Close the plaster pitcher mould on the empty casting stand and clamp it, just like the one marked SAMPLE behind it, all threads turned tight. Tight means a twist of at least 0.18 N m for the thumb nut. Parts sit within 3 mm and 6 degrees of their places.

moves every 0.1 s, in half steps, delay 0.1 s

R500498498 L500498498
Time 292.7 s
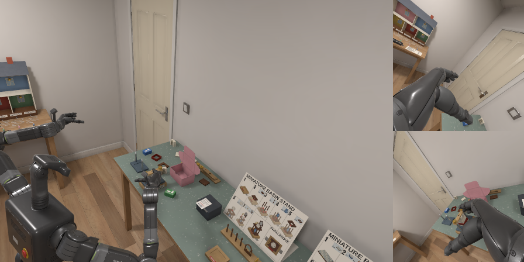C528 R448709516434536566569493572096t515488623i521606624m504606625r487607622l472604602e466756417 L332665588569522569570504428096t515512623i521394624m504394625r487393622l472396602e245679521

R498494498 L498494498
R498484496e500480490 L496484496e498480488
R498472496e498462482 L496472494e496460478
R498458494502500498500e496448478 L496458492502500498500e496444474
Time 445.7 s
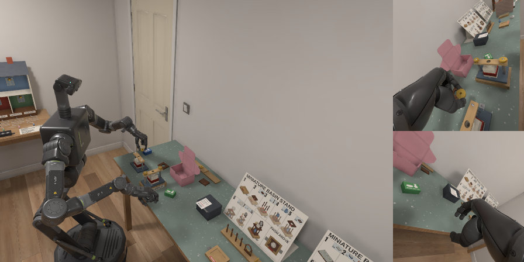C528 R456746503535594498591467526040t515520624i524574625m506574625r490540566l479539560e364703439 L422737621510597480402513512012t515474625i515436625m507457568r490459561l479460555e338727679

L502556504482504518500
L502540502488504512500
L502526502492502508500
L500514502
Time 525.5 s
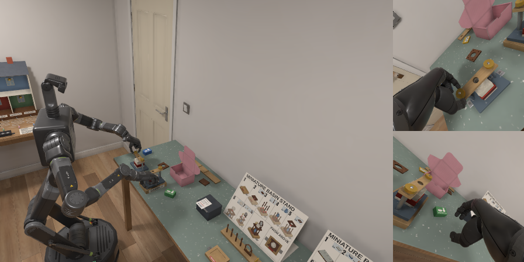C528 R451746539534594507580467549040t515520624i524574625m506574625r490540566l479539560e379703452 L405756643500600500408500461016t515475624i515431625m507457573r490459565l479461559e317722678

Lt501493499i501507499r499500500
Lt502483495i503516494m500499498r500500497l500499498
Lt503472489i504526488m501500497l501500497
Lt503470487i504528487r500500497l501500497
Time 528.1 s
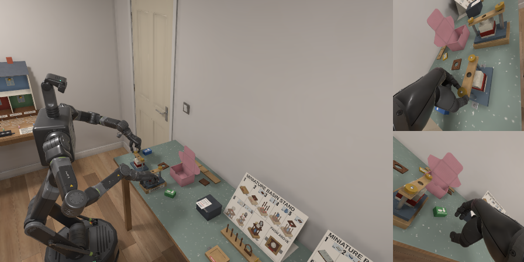C528 R451746539534594507580467549040t515520624i524574625m506574625r490540566l479539560e379703452 L405756644500600501401500517012t525472624i515434625m507455563r490457556l478459551e312712686

Lt496506500i500494500m500501503r500502502l500501501
Lt492507500i500496500m500501507r500501503l500501503
Lt491506500m500501509r500502507l501503504
Lt494502500i500499500r500500505l501501505
Lm499500505r500501503
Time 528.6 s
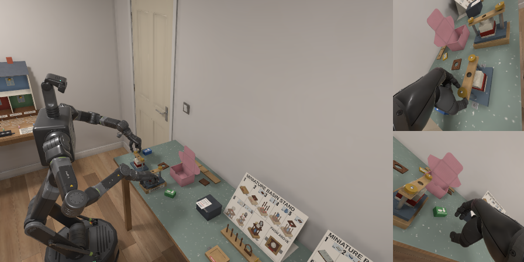C528 R451746539534594507580467549040t515520624i524574625m506574625r490540566l479539560e379703452 L405756645500600501401500517020t518478624i515429625m507457569r490458559l478460554e312712686

Lt499499500r500500502l500500503
Lr500500502
Lr500500502l500500502
Lr500500502
L498492500t500505500i500495500
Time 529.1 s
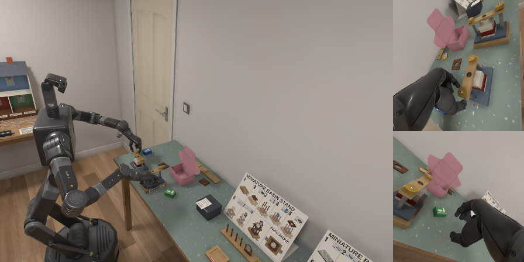C528 R451746539534594507580467549040t515520624i524574625m506574625r490540566l479539560e379703452 L405756645500600501401500517020t515478624i515428625m506457574r490459564l478461559e312712686

L498474500t500511500i500489500r500501501l501500501
L496456508502496496500t500516500i500485500r500501501
L488450528506488488500t500514500i500487500
L482456550508480480500
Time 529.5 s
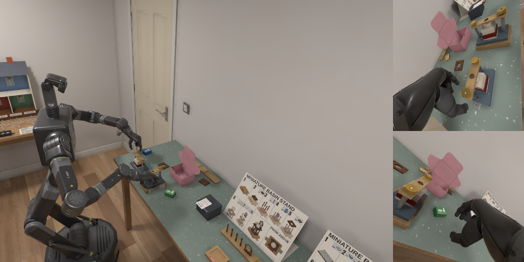C528 R451746539534594507580467549040t515520624i524574625m506574625r490540566l479539560e379703452 L405751646502600502401501515039t515490624i515416625m506457574r490460566l479461560e312711687

L476468570508476476500
L472484582508474476500t500501500
L470494590508472476500
L472498590508472478500
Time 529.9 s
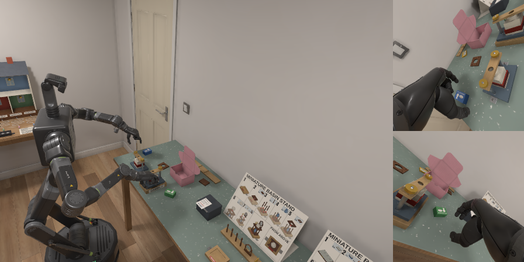C528 R451746539534594507580467549040t515520624i524574625m506574625r490540566l479539560e379703452 L401745661517598509402517498047t515496624i515411625m506457574r490460566l479461560e300707691

L476502580506474480500
L482504566504478482500
L486504548504486488500
L490502530502492492500
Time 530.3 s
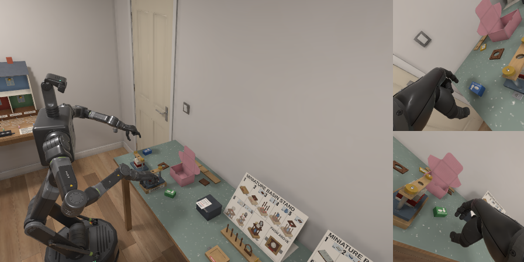C528 R451746539534594507580467549040t515520624i524574625m506574625r490540566l479539560e379703452 L396746676528595516407531482047t515496624i515411625m506457574r490460566l479461560e287704692

hold
hold
hold
hold
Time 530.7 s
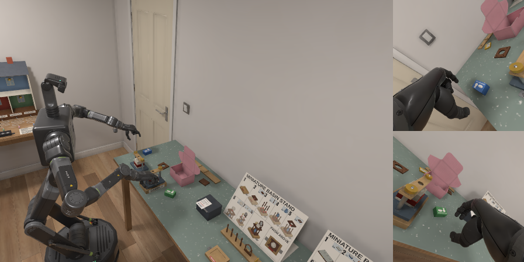C528 R451746539534594507580467549040t515520624i524574625m506574625r490540566l479539560e379703452 L396746679530594518408533480047t515496624i515411625m506457574r490460566l479461560e284703692

L500498500
hold
hold
hold
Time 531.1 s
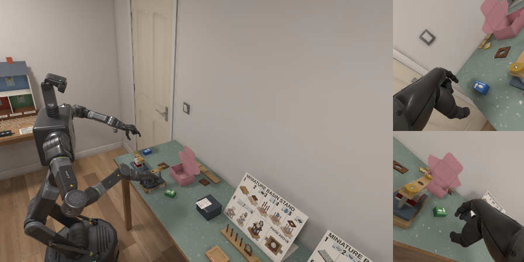C528 R451746539534594507580467549040t515520624i524574625m506574625r490540566l479539560e379703452 L396746679530594518408533481047t515496624i515411625m506457574r490460566l479461560e284703692

hold
hold
hold
hold
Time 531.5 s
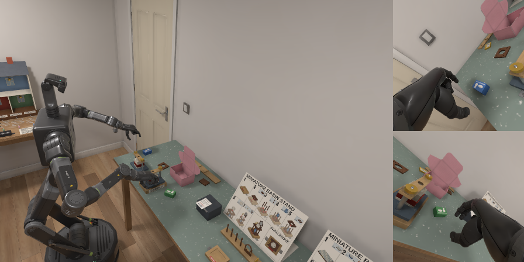C528 R451746539534594507580467549040t515520624i524574625m506574625r490540566l479539560e379703452 L396746679530594518408533481047t515496624i515411625m506457574r490460566l479461560e284703692

done
